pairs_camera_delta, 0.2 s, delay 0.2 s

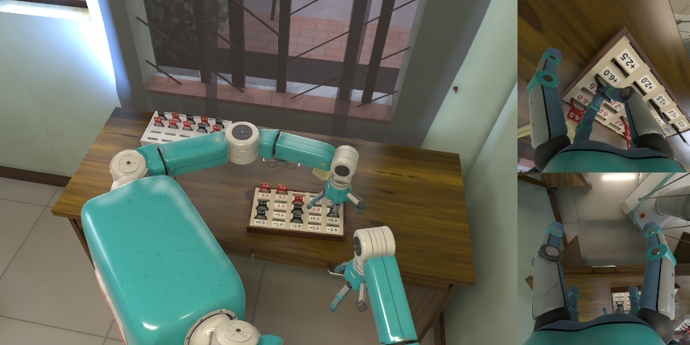R 236 289 1104, 0 67 75, -53 -63 56, 126, tips 0 -73 123, 72 0 123, 0 72 123, -72 0 123. L 234 113 1420, -1 66 75, -12 74 -66, 0, tips 0 7 123, 75 0 121, 0 -7 123, -78 0 121. Base. Camera 1197, 0 -67 -75

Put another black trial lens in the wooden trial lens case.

R: position x=+0 y=+0 z=+0 index index_x=+0 index_y=+0 index_z=+0 | L: position x=+0 y=+0 z=+0 grip=+10 thumb thumb_x=+0 thumb_y=+5 thumb_z=+0 index index_x=+2 index_y=+0 index_z=-1 middle middle_x=+0 middle_y=-7 middle_z=+0 ring ring_x=-3 ring_y=+0 ring_z=-1 | base forward=+0 left=+0 turn_left=+0.0
